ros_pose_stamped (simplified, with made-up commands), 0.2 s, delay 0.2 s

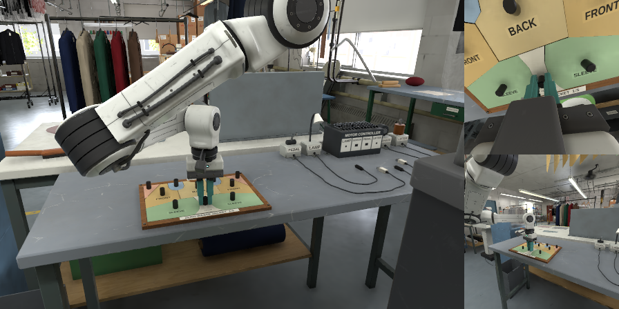R 583 77 890, 0 1 -100, -19 -98 -1, 13. Base. Camera -170 281 1295, 88 -33 -33, -35 -94 1
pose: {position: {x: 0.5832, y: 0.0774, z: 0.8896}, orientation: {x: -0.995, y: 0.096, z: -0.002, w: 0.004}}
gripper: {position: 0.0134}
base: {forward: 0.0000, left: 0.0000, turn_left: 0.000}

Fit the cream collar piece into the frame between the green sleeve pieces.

pose: {position: {x: 0.5830, y: 0.0775, z: 0.8886}, orientation: {x: -0.995, y: 0.096, z: -0.002, w: 0.004}}
gripper: {position: 0.0274}
base: {forward: 0.0001, left: 0.0001, turn_left: 0.000}
